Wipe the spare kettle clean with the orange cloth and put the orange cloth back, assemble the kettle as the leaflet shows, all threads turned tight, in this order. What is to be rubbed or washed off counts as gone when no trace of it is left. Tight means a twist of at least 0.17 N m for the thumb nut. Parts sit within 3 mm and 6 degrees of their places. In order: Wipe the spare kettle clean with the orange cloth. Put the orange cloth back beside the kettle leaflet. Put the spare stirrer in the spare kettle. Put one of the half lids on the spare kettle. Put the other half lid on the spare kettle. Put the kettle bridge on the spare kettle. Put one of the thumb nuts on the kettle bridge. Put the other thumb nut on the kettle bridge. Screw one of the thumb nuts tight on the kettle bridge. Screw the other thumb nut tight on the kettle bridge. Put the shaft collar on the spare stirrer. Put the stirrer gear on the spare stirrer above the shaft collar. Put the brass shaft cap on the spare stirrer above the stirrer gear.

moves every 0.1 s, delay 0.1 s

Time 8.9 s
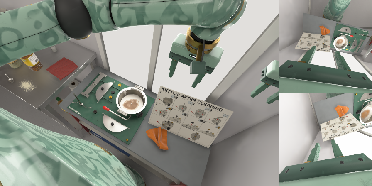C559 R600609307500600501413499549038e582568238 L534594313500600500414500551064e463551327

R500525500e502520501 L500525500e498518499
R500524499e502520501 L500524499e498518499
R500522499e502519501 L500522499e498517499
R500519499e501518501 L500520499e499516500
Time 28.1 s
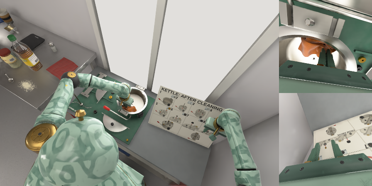C559 R600705307500600501413500550038e595654234 L483739361500600500414500550003e417654360

L528503486
L525501493
L519497499
L510487501
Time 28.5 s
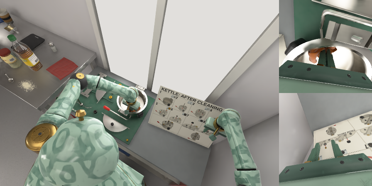C559 R600706307500600501413500550038e595654234 L493739357500600499414500551003e427655359

L503475503
L501463506
L502456509
L502453509
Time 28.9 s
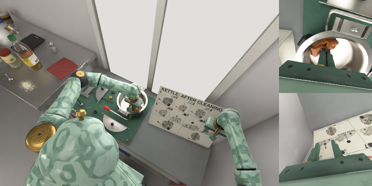C559 R600705307500600501413500550038e595654234 L495727360501600500414501550003e425646360

L502453505
L504460499
L508470494
L517482488
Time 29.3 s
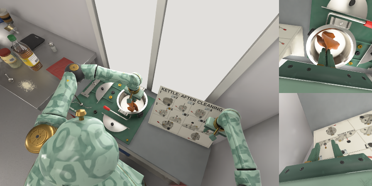C559 R600705307500600501413500550038e595654234 L496708361500600500414500550003e426636360

L525490482
L528494480
L527497480
L522498484
